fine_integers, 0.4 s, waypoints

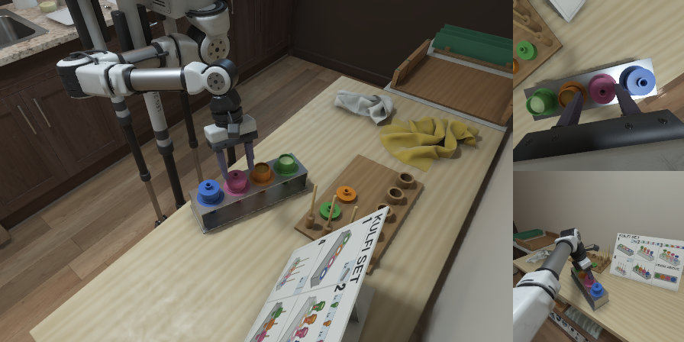R 563 -231 986, 27 -13 -95, -40 -92 1, 57. Base. Camera 970 -626 1553, -46 53 -71, 76 65 -2
56304,-23114,98586,29732,-6148,4511,5683,0,0,0

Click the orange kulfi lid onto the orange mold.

62250,-16514,99882,30178,-4451,4603,5983,-6,7,2
